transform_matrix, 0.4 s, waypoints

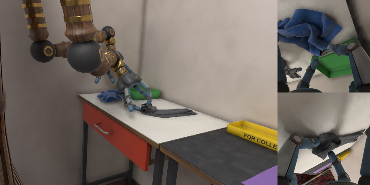R 567 -19 831, 38 -52 -76, 46 -61 64, 40, tips 0 -28 177, 145 0 158, 0 31 179, -146 0 158. L 597 304 906, 17 -17 -97, -18 96 -20, 47, tips 0 33 179, 146 0 158, 0 -33 179, -145 0 159. Base. Camera -59 -829 1096, 58 79 -19, 81 -58 8
right matrix: 0.803 0.456 0.383 0.567 0.595 -0.614 -0.518 -0.019 -0.002 0.644 -0.765 0.831; gripper: 0.040; thumb: 0.000 -0.028 0.177; index: 0.145 0.000 0.158; middle: 0.000 0.031 0.179; ring: -0.146 0.000 0.158
left matrix: -0.969 -0.177 0.173 0.597 -0.206 0.964 -0.170 0.304 -0.137 -0.200 -0.970 0.906; gripper: 0.047; thumb: 0.000 0.033 0.179; index: 0.146 0.000 0.158; middle: 0.000 -0.033 0.179; ring: -0.145 0.000 0.159
base: 0.000 0.000 0.000

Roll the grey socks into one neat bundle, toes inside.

right matrix: 0.803 0.456 0.383 0.572 0.595 -0.612 -0.520 -0.027 -0.002 0.646 -0.763 0.825; gripper: 0.031; thumb: 0.000 -0.026 0.178; index: 0.146 0.000 0.157; middle: 0.000 0.024 0.179; ring: -0.146 0.000 0.157
left matrix: -0.969 -0.177 0.173 0.597 -0.206 0.964 -0.169 0.304 -0.137 -0.200 -0.970 0.906; gripper: 0.046; index: 0.146 0.000 0.157; ring: -0.146 0.000 0.158
